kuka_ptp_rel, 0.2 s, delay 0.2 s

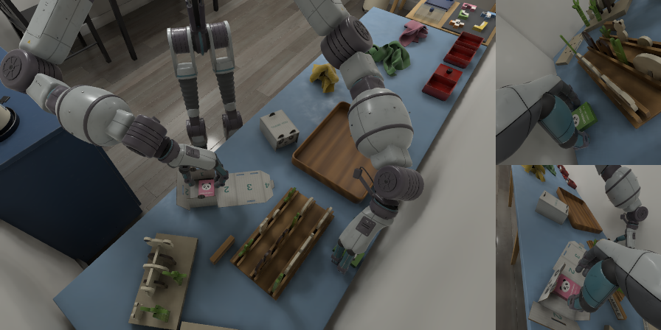R joints 58 43 -58 103 75 -59 -40, 631 -89 872, 11 -1 -99, 14 99 0, 57, tips 21 18 153, 30 96 155, 6 96 154. L joints 73 26 -54 41 84 -53 -62, 926 276 822, 13 9 -99, -55 83 0, 70, tips 22 -13 153, 30 -103 154, 6 -104 154. Torso joints 534. Base. Camera 1099 -62 1631, -54 13 -83, 23 97 0

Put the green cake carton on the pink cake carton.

R: PTP_REL {A1 -1.72, A2 1.47, A3 2.61, A4 -0.27, A5 3.23, A6 2.24, A7 2.65}
R: GRIP(66.7)
L: GRIP(70.0)
